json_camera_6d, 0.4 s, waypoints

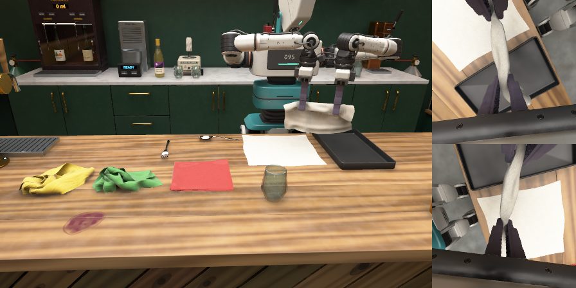R 352 -151 1294, 0 91 42, -34 40 -85, 8. L 473 -132 1250, 0 90 43, 36 -40 84, 18. Base. Camera 1463, 1 -91 -40
{"right": {"position": [0.352, -0.151, 1.294], "rotation": [0.941, 0.145, -0.304, -0.337, 0.396, -0.854], "gripper": 0.008}, "left": {"position": [0.473, -0.132, 1.250], "rotation": [-0.932, -0.157, 0.326, 0.362, -0.397, 0.844], "gripper": 0.018}, "base": [0.000, 0.000, 0.000]}

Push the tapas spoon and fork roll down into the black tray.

{"right": {"position": [0.380, -0.149, 1.298], "rotation": [0.827, 0.233, -0.512, -0.563, 0.362, -0.743], "gripper": 0.007}, "left": {"position": [0.485, -0.118, 1.228], "rotation": [-0.819, -0.243, 0.519, 0.573, -0.365, 0.734], "gripper": 0.014}, "base": [0.000, 0.000, 0.000]}
